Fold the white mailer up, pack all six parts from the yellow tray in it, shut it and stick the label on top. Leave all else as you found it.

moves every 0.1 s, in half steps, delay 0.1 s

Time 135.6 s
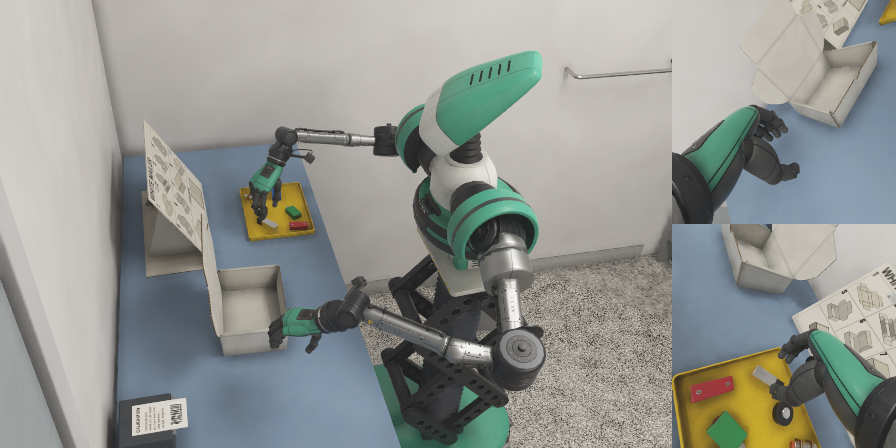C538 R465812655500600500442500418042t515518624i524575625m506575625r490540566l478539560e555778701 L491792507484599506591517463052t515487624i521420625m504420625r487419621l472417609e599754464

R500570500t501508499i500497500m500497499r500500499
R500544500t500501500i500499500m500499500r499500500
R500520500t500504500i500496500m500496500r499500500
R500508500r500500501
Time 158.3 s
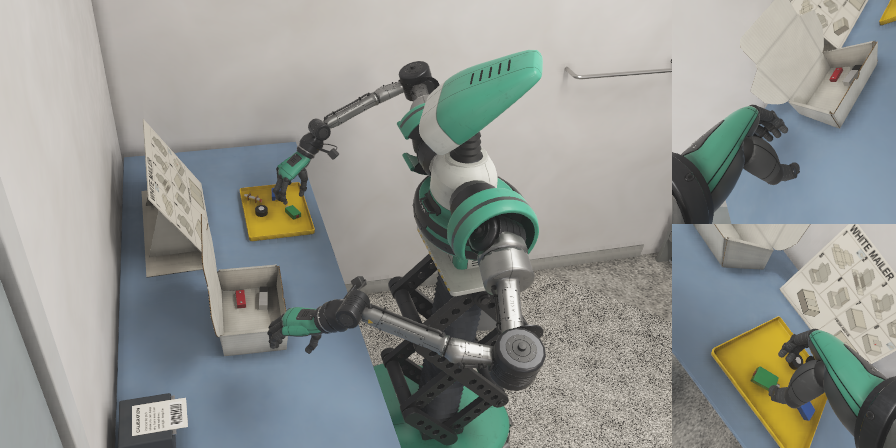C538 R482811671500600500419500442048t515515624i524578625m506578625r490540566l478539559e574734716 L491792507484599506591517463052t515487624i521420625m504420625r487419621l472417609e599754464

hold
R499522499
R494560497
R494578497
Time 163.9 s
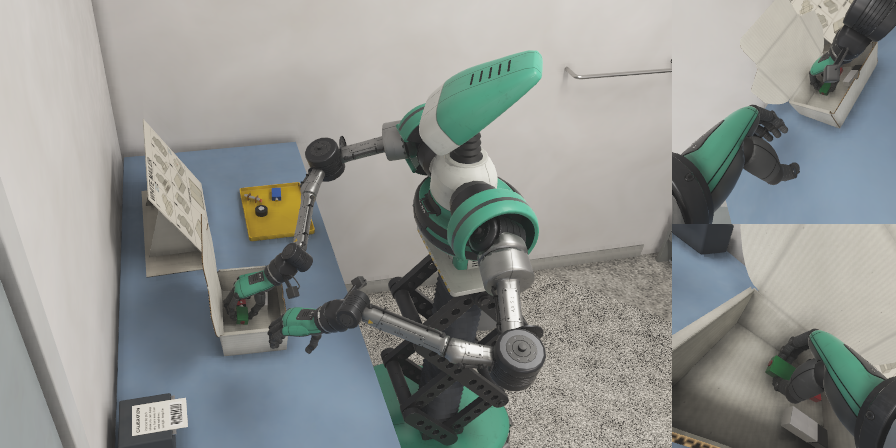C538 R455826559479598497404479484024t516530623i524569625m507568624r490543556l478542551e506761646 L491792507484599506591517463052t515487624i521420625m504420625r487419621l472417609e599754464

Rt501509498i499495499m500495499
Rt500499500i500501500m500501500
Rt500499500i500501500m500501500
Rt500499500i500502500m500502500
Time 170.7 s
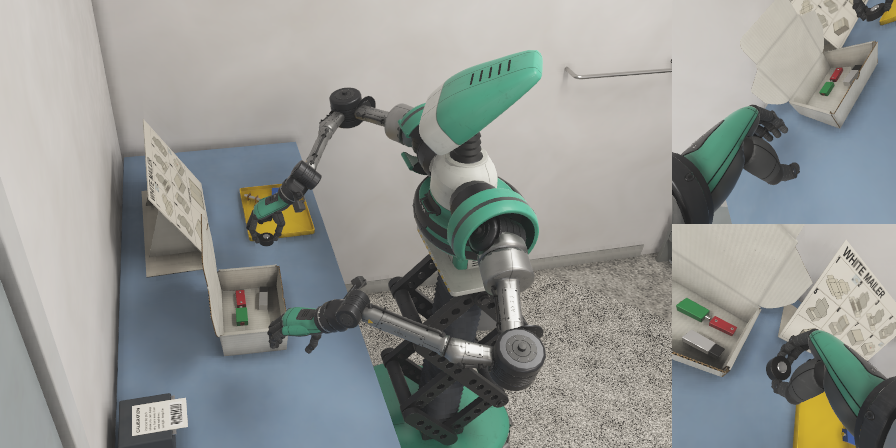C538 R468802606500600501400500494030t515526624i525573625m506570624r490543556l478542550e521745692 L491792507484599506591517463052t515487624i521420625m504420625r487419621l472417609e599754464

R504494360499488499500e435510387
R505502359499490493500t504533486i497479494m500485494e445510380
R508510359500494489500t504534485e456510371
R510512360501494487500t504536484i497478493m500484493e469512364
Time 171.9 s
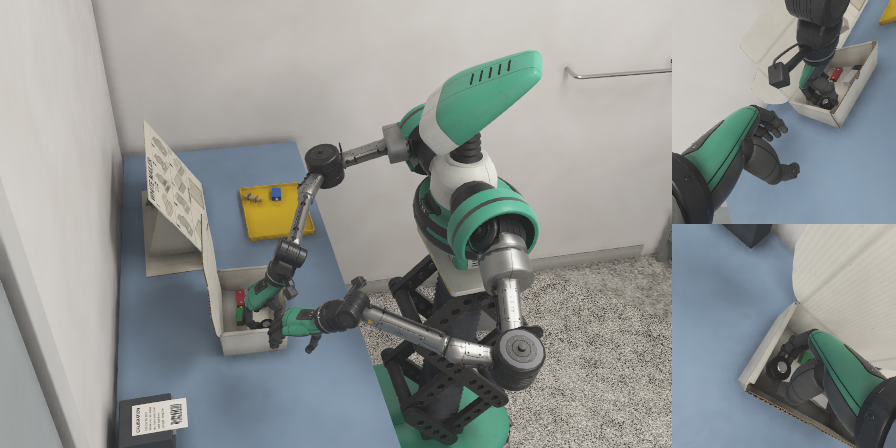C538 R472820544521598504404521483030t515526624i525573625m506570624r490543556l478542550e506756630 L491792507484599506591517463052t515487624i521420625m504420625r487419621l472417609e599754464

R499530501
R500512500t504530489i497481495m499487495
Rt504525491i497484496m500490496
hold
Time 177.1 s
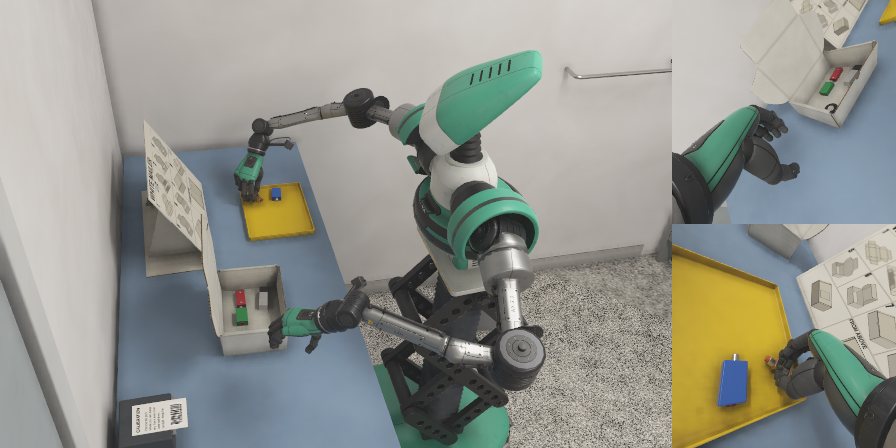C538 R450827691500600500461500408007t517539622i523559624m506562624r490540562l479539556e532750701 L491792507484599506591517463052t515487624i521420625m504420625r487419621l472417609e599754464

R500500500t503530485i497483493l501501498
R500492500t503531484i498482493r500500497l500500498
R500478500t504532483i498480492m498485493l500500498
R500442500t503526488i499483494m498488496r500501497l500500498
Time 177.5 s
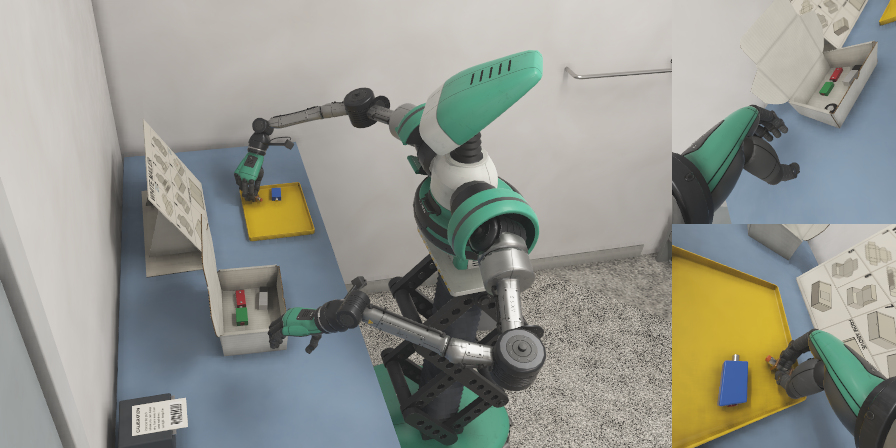C538 R450826691500600500461500408005t516539622i521560625m507559623r490540559l479540554e532750701 L491792507484599506591517463052t515487624i521420625m504420625r487419621l472417609e599754464

R500416500t502521491i500485494m499490496l500501498
R501434501t503523489i501483493m499489495
Rt502522490i500485494m499490495r499501499l500501499
R500498500
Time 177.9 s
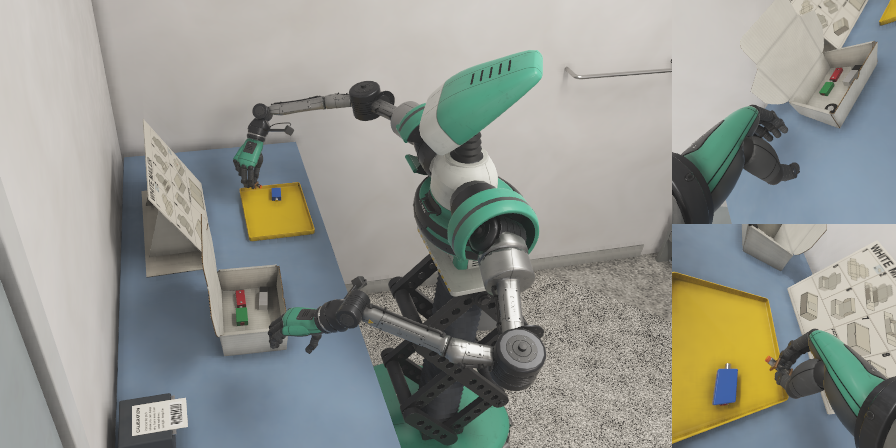C538 R450813691500600500461500408006t515538622i522559625m507559624r490541557l479541552e536745704 L491792507484598506591517463052t515487624i521420625m504420625r487419621l472417609e599754464

Rr499501499
R501498490500502500500
R508490443500510500500
R518482391500520500500
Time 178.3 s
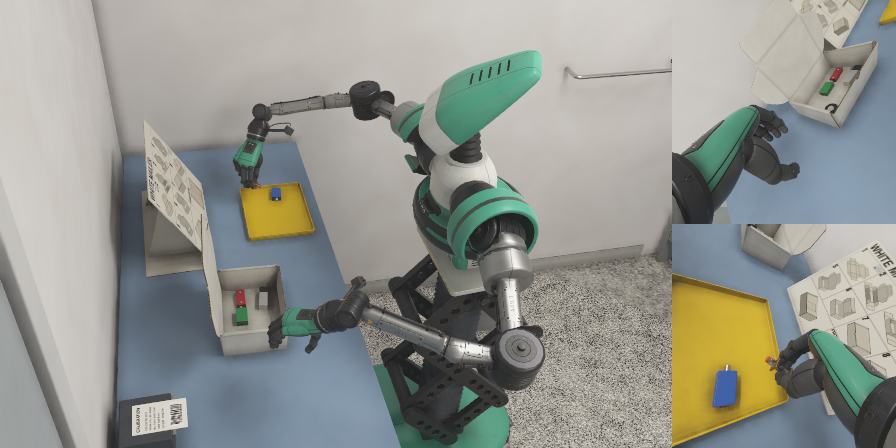C538 R450813689500600500459500409006t515538622i522559625m507559624r490542556l478542551e536745705 L491792507484599506591517463052t515487624i521420625m504420625r487419621l472417609e599754464

R524478360500524500500t504524489i499485494m499488494r500501499
R524476354499526501500t504527486i498483493m499487493
R524476354499526501500t505531484i498481492m498485492
R524476354497526500500t505532482m497484491e492490497
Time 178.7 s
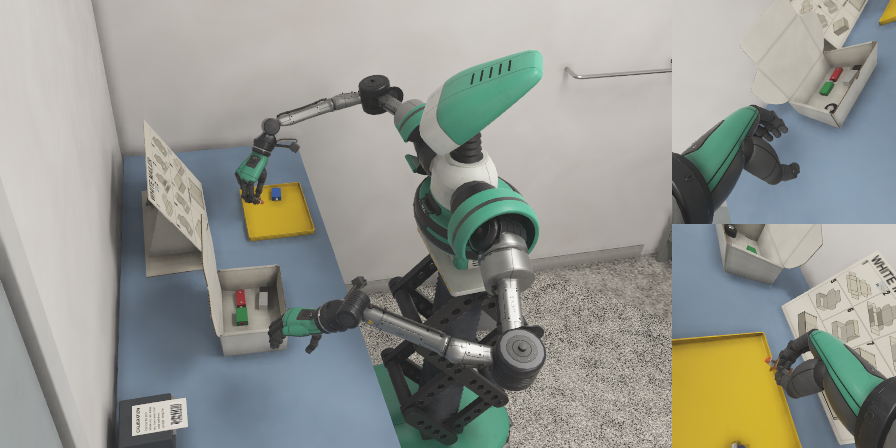C538 R455809661500600501444501417005t515539622i522559625m508559624r490543556l478542551e542742709 L491792507484599506591517463052t515487624i521420625m504420625r487419621l472417609e599754464

R522476356497526500500t505534482i497479491m498482491
R522476356499526501500m499482491
R525480356500526500500
R522478356499526499500i503476489m502489494
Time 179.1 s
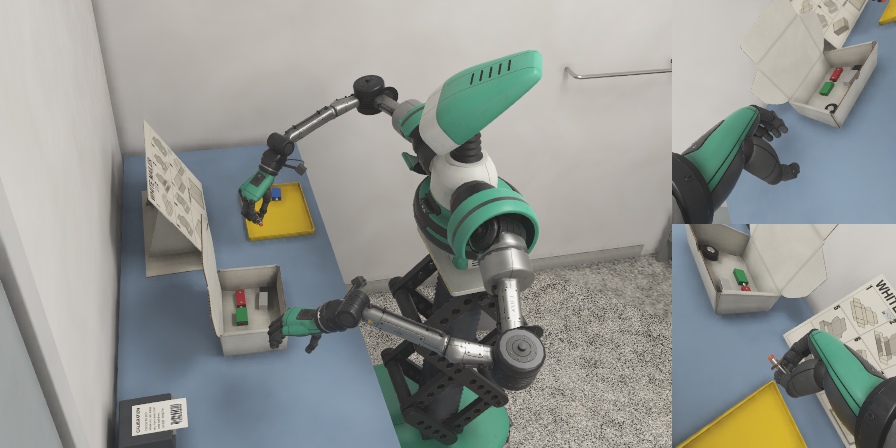C538 R460805631500600501430500428003t517539623i516560625m503554623r490543556l478542551e538742706 L491792507484599506591517463052t515487624i521420625m504420625r487419621l472417609e599754464

R521480357499532499500e424508441
R519484356500538500500t501533482e416508428
R518486354499544501500t501534481i498481491m499485492e409510404
R517492356499548499500e409516381
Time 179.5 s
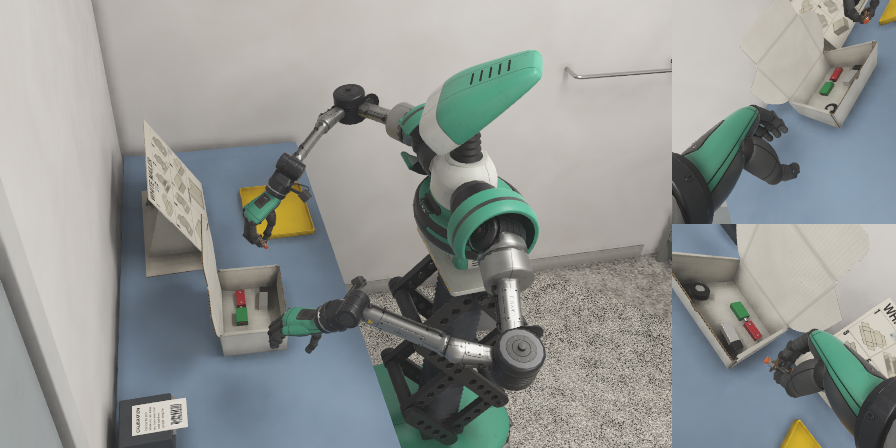C538 R464801602500600501415501447004t517538623i524557625m508558624r490543556l478542551e523743694 L491792507484599506591517463052t515487624i521420625m504420625r487419621l472417609e599754464

R514502356501544493500e416516360
R514514356504536487500i495483492m496483490e430516346
R515518354506530483500e450514337
R515526366504526482500e470516343
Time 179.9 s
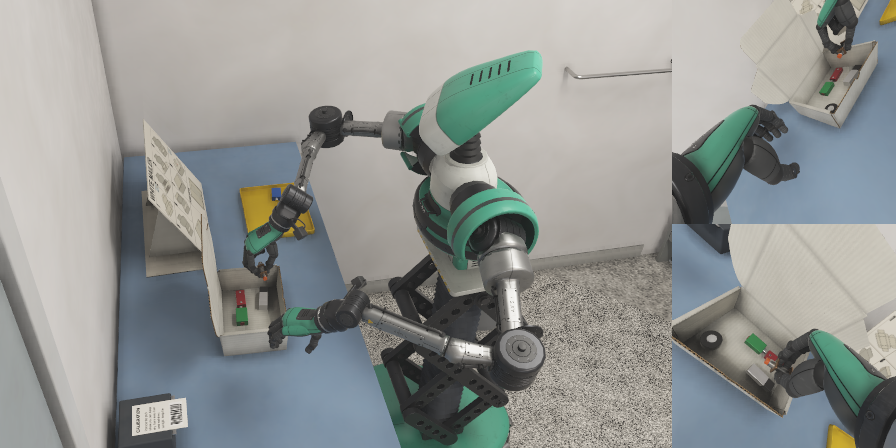C538 R468802572507600502404507473004t516539623i522558625m505558624r490543556l478542551e506747666 L491792507484599506591517463052t515487624i521420625m504420625r487419621l472417609e599754464

R510550414504516482500i500479491m502486493e491524393
R503576469503506483500e503534449
R497588500500502489500e507538482
R499590504i497481491m499485492e508540491
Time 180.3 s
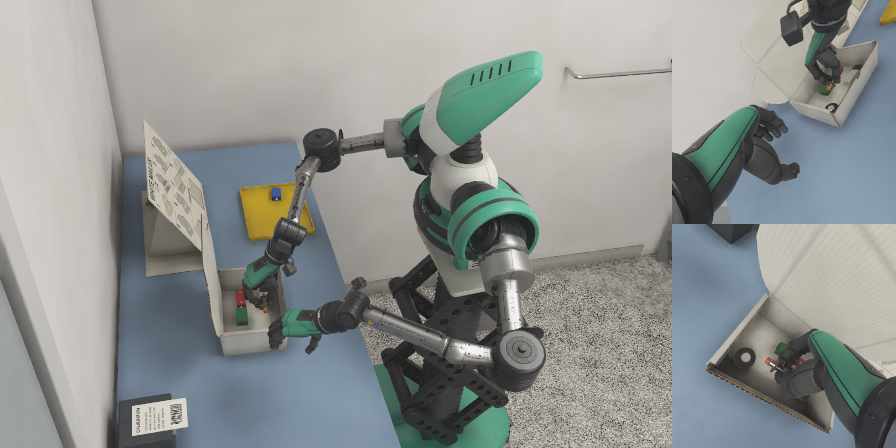C538 R470814556520598504403520484004t516539623i523557625m507558624r490543556l478542551e503751643 L491792507484598506591517463052t515487624i521420625m504420625r487419621l472417609e599754464

R500568503e507530496
R500542500
R500520500t503533482i500479491m497484492
Rt506526484i501484493m498487493
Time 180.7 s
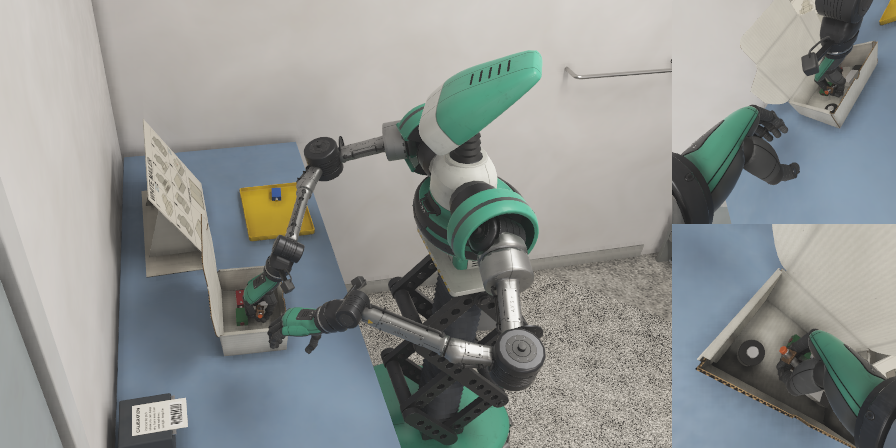C538 R470827557521598504404521484000t514547620i519554623m507553622r490543556l478542551e505757642 L491792507484599506591517463052t515487624i521420625m504420625r487419621l472417609e599754464

Rt506525485m499488494
Rt505519490i498486494m501492496
Rt502504498i496495498m501499500
Rt500497502i499501501m500503502
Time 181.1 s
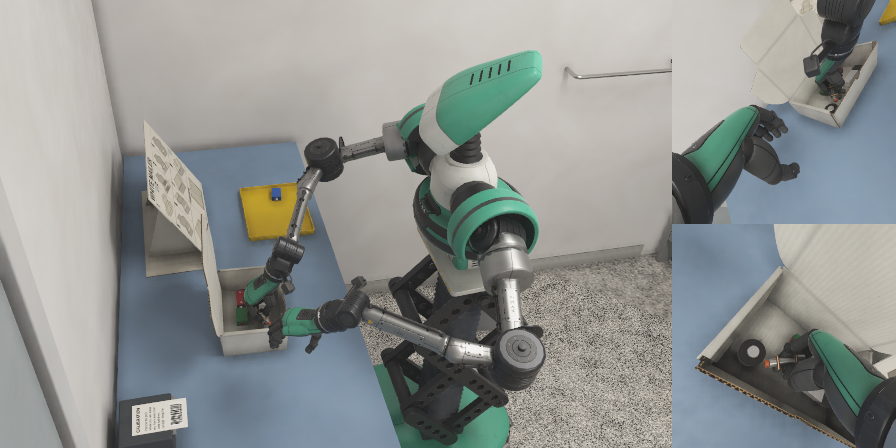C538 R470827557521598503404521484000t516560613i524547621m505544618r490543556l478542551e505758642 L491792507484599506591517463052t515487624i521420625m504420625r487419621l472417609e599754464

Rt499493503i501503501m499505502
Rt499492503i502503500m499506502
Rt499492503i501503500m499507502
Rt500491504i501504501
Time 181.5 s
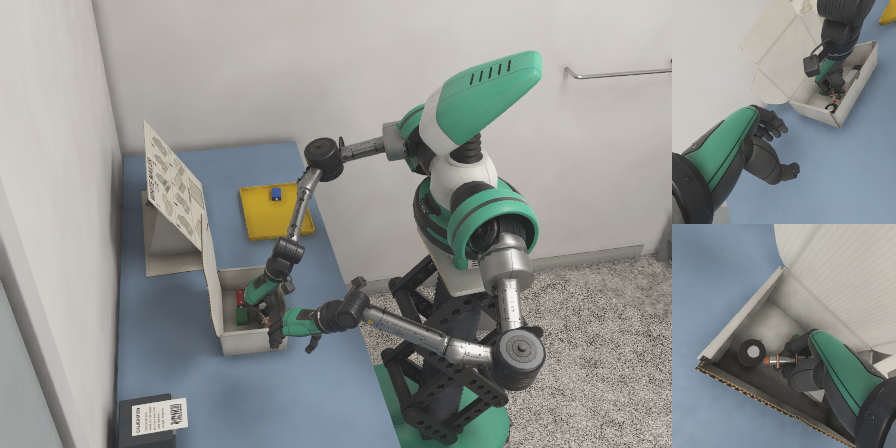C538 R470827557521598503404521484000t516559613i525550622m504545618r490543556l478542551e505758642 L491792507484599506591517463052t515487624i521420625m504420625r487419621l472417609e599754464

Rt499490504i501505501m499505502
hold
Rt499490504i501505501r500500501
Rt499483508i501507502m499508504r500499502l500499504
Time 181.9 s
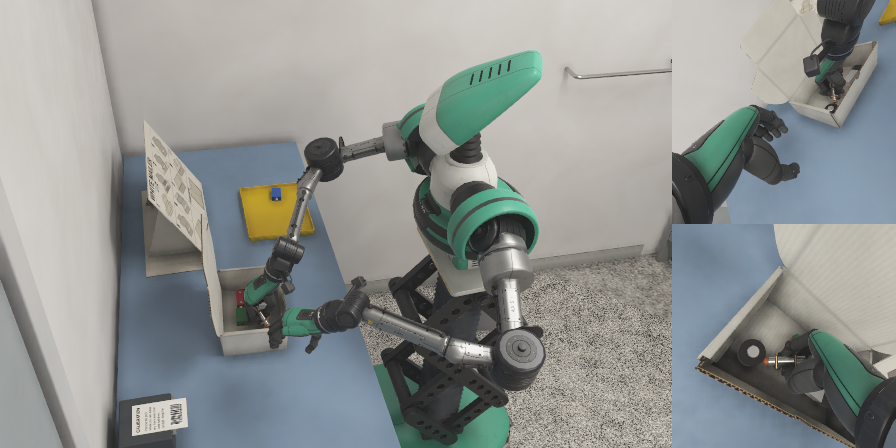C538 R470827557521598503404521484000t516557613i525552622m504548618r490543556l478542551e505758642 L491792507484599506591517463052t515487624i521420625m504420625r487419621l472417609e599754464

R500494500t499483508i500506502m500508504
R500464500m501506504r500499502l500499504
R501428501t500493503m501503502r500500502l501499502
R501398501500500508500i499500501m501501501r500500502
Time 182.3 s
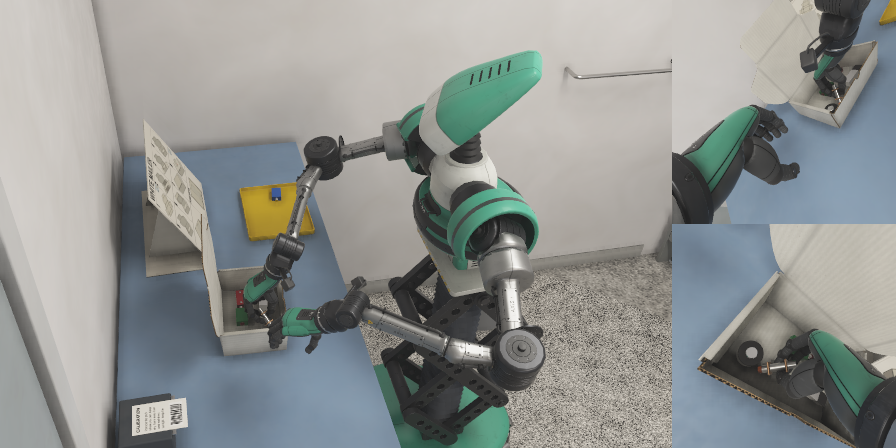C538 R470822557521598503404521484002t515541621i525559624m504556623r490541558l478540555e505757642 L491792507484599506591517463052t515487624i521420625m504420625r487419621l472417609e599754464

R503390508499500516500t500496501i499503501m500504500r500499503e490448524
R500416554497500517500t500488502i500510501m501511501r500498503l500500502e497456565
R497452605497500517500t500494501i499505500m501505501r500498503e512474610
R495474636497502517500t500490501i499507500m501508501r500499503e527486634
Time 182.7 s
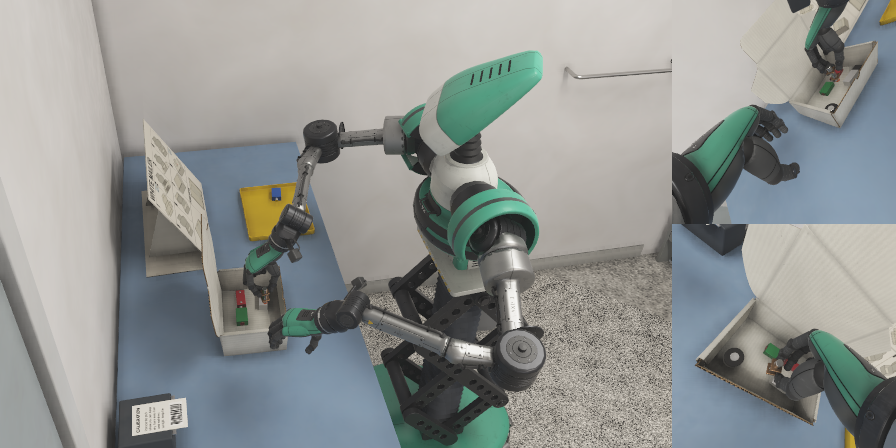C538 R469803567508600501402509484019t515531623i525566625m505565624r490540562l478540557e504747656 L491792506484598507591517463052t515487624i521420625m504420625r487419621l472417609e599754464

R499482640497502517500t500495501i499502500m501503501l501500502e541488634
R519492637500502511500t500490501i500507500m501508501r500500502e555490631
R543500630501502504500t500487500i500511500m501512500e568490624
R557506627501504499500t500488500i500511500m500512500r500501501l500499501
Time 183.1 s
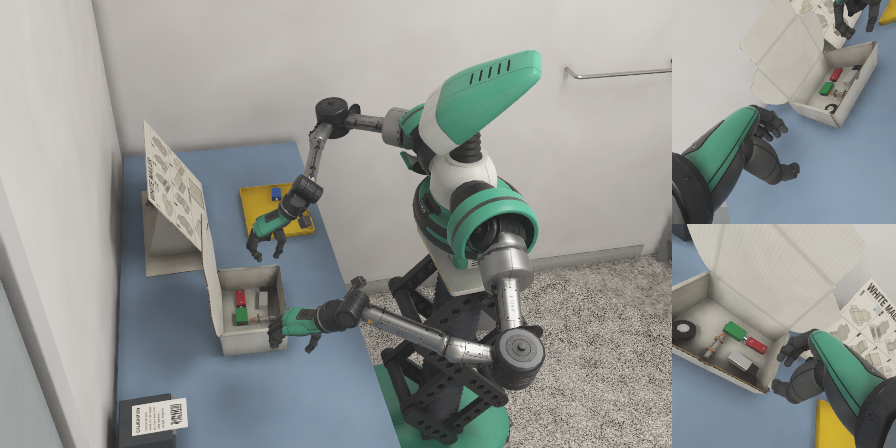C538 R471800592499600500401499485032t515524624i524571625m506570625r490539565l479540559e511745677 L491792507484599506591517463052t515487624i521420625m504420625r487419621l472417609e599754464

R557510627501504499500r500501501
R534514630m500503500
R509516636
R489516639501502499500
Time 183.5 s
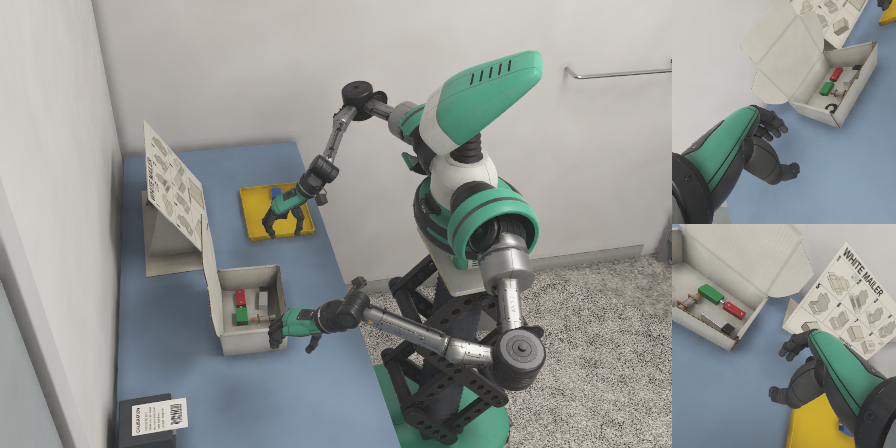C538 R479802618499600500401499487051t515514624i524580625m506580625r490540566l478539560e530743700 L491792507484598507591517463052t515487624i521420625m504420625r487419621l472417609e599754464

R482516637
R479516637
R479516637500502500500
R479516637
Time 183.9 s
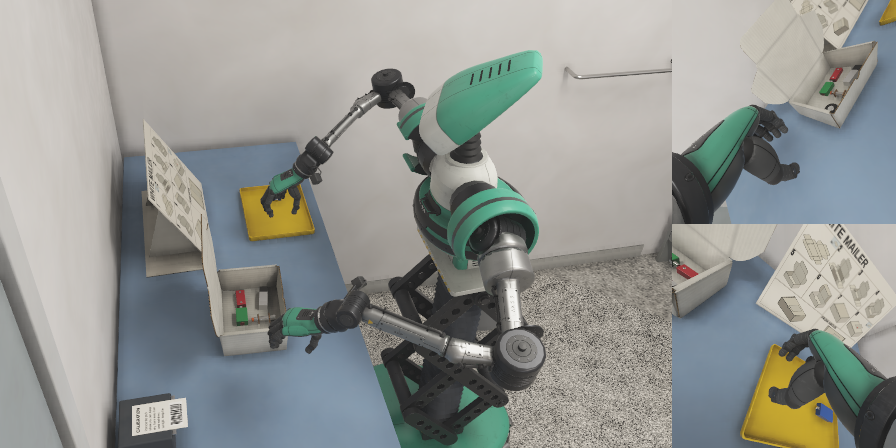C538 R475806647500600500401500488052t515513624i524580625m506580625r490540566l478539560e552739713 L491792507484599506591517463052t515487624i521420625m504420625r487419621l472417609e599754464

R479516637500502500500e565488514
R478516639e550494507
R476516637500502500500e535498504
R479516637
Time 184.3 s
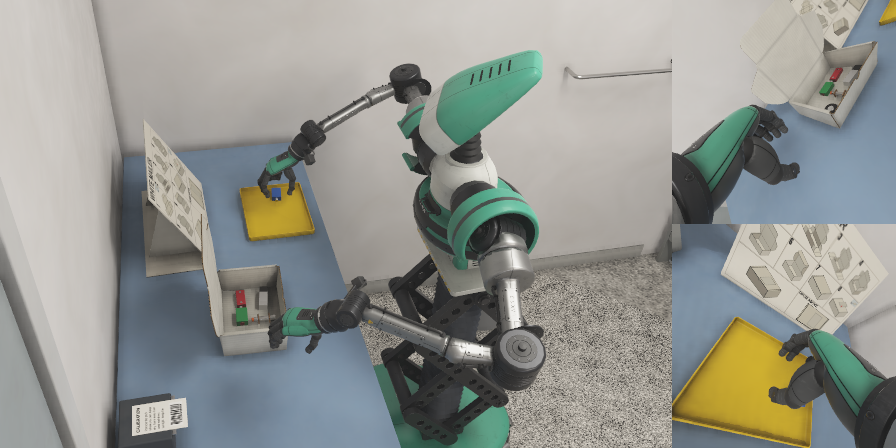C538 R470809675500600500401500489052t515513624i524580625m506580625r490540566l478539560e566736716 L491792507484598506591517463052t515487624i521420625m504420625r487419621l472417609e599754464

R480516627500502500500
R487508583501502501500
hold
hold
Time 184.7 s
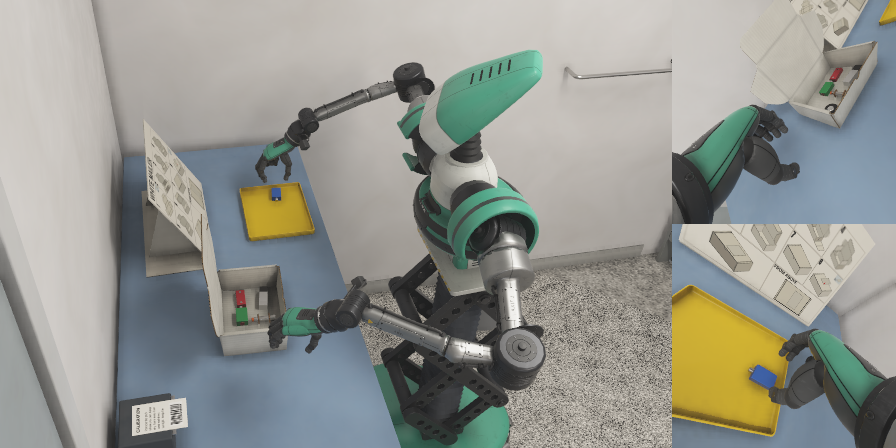C538 R467812697500600500401500490052t515513624i524580625m506580625r490540566l478539560e569735716 L491792507484599506591517463052t515487624i521420625m504420625r487419621l472417609e599754464

hold
hold
R501512490
R503526483
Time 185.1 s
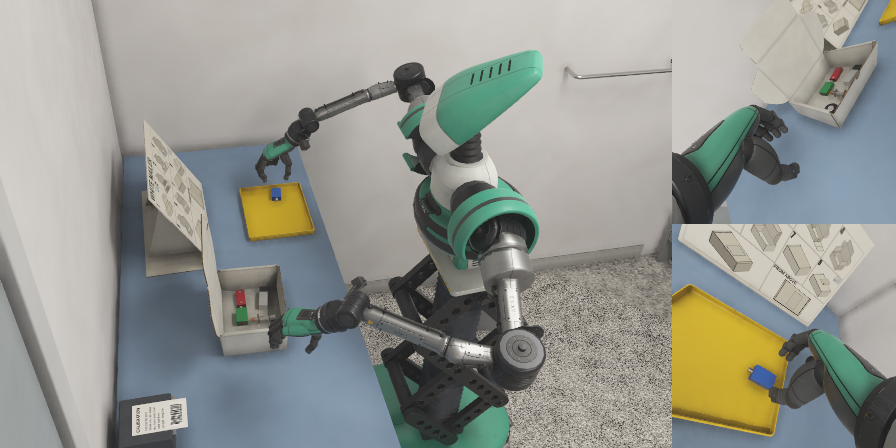C538 R467812696500600500400500490052t515513624i524580625m506580625r490540566l478539560e569735716 L491792507484599506591517463052t515487624i521420625m504420625r487419621l472417609e599754464

R504548484
R503560494
R501558499
R499546501500502500500t500504500i500497500m500497500
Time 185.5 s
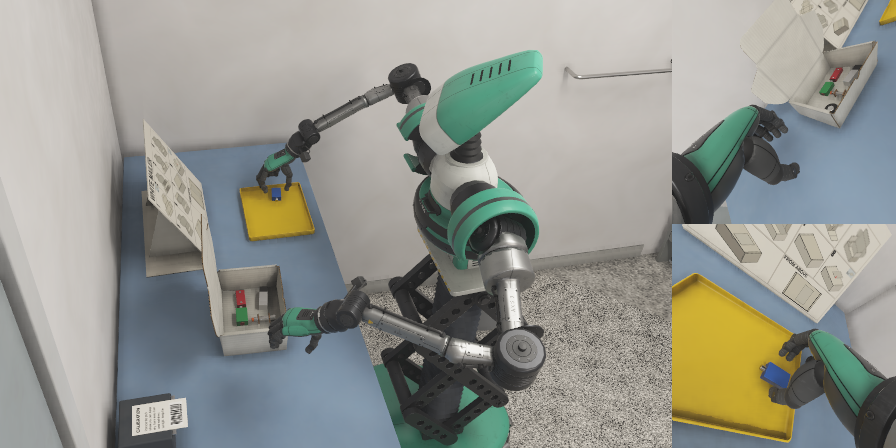C538 R468822694500600500401500490052t515513624i524580625m506580625r490540566l478539560e566736716 L491792507484599506591517463052t515487624i521420625m504420625r487419621l472417609e599754464

R500528500t501505500i500498500m500498500
Rt501515498i499493500m500493499r500500498l501501498
R501502499t500501500i500499500m500499500r500500501l501500500
Rt501510499i500494500m500495499r500500499l500500499
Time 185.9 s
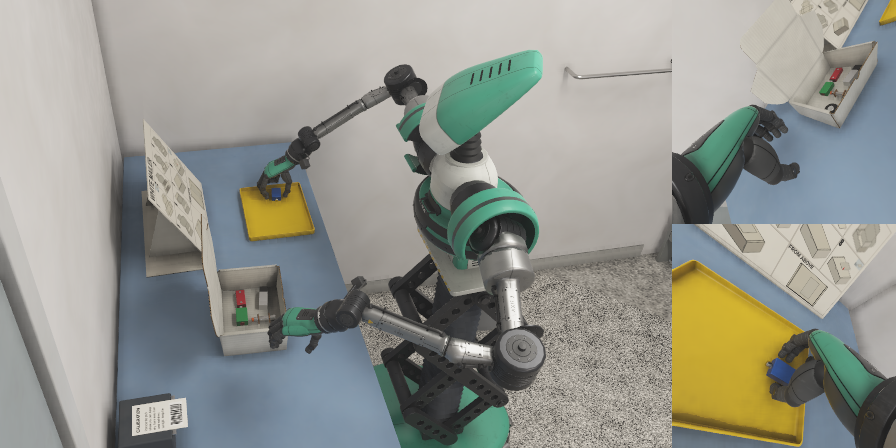C538 R468827694500600500400500491038t515522624i523575625m506576625r490540565l479539559e563737716 L491792507484599506591517463052t515487624i521420625m504420625r487419621l472417609e599754464

Rt500494501i500501500m500501501r500500501l500500501
Rt500498501i500498500m500498501
Rt500504501i500494500m500494501
Rt500510500i500489500m500488500
Rt500511500i500489500m500487500
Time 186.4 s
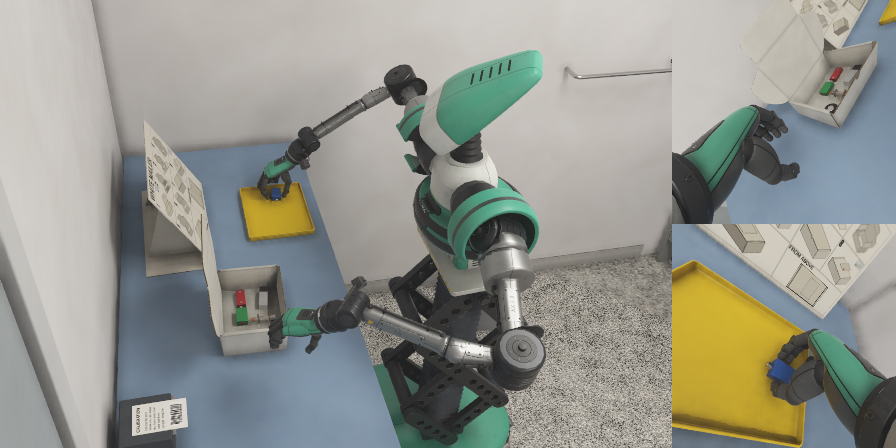C538 R467827694500600500400500491036t515522624i524572625m506573626r490540566l479539560e563737716 L491792507484599506591517463052t515487624i521420625m504420625r487419621l472417609e599754464

Rt500507500i500494500m500494500
R499504501t501515496i499495498m500495497r500500499l500500499
Rt503531488i498488495m499488493r500500497l500500497
Rt505542480i497482493m499483490l501500497
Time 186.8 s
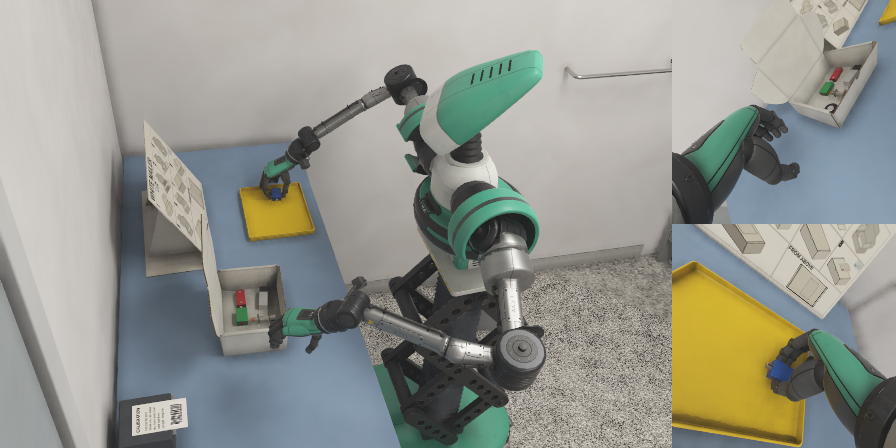C538 R468826694500600500400500491026t515526625i524566625m506566626r490540565l479539559e563737715 L491792507484599506591517463052t515487624i521420625m504420625r487419621l472417609e599754464

Rt505539481m499482491r500500497
Rt505540481i497478492m499479491r500500497l501501498
R500500500l501500498
R500492500r500500497l500500498
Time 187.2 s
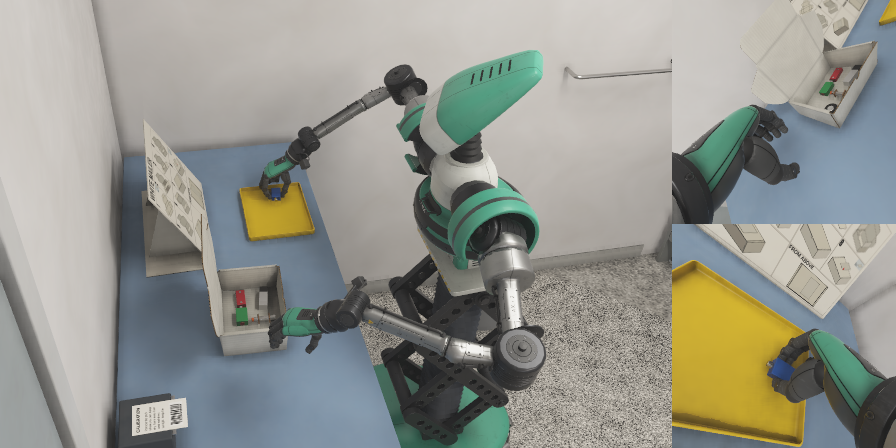C538 R468827694500600500400500491024t515528624i523567625m506566625r490540562l479539556e563737716 L491792507484599506591517463052t515487624i521420625m504420625r487419621l472417609e599754464

R501476501r500500497l500500498
R499442501
R500418500r500501497l500501498
R501436499
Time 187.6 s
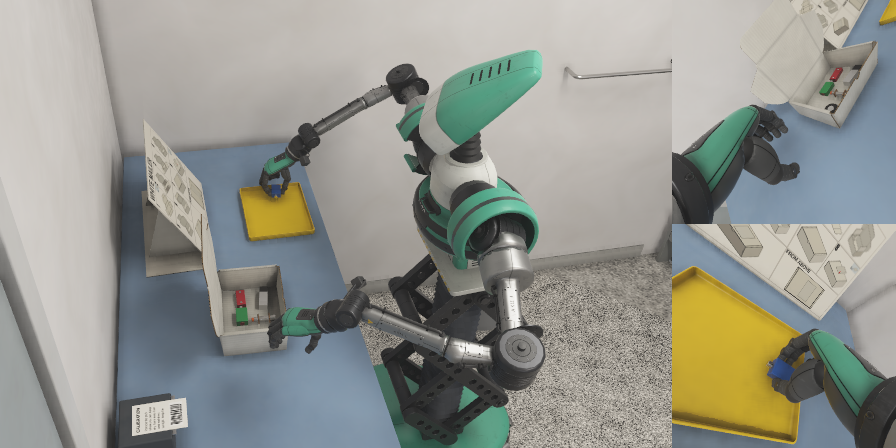C538 R467821694500600500400500491024t515528624i523567625m505566625r490540559l479540554e566736716 L491792507484599506591517463052t515487624i521420625m504420625r487419621l472417609e599754464

hold
Rt504540481r499501499l500501499
hold
hold
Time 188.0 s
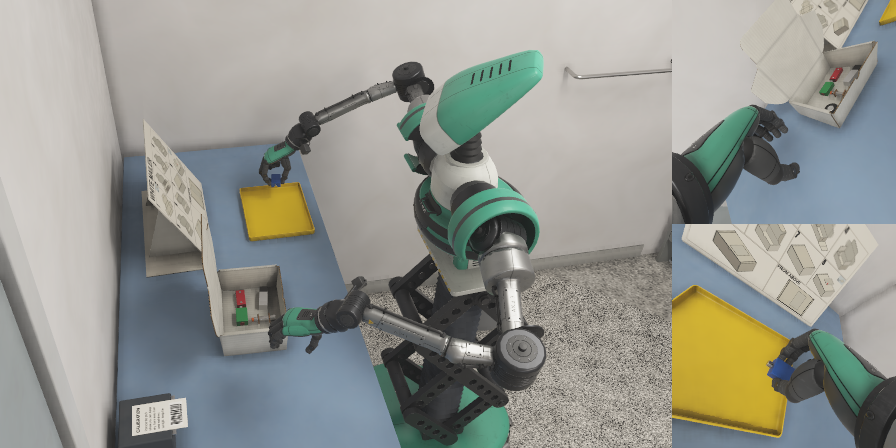C538 R468813694500600500400500491023t515528624i523567625m505566625r490541557l478541552e568735716 L491792507484599506591517463052t515487624i521420625m504420625r487419621l472417609e599754464

Rr500502499l500501499
R506494472
R513486419500498500500
R518482380e489512500
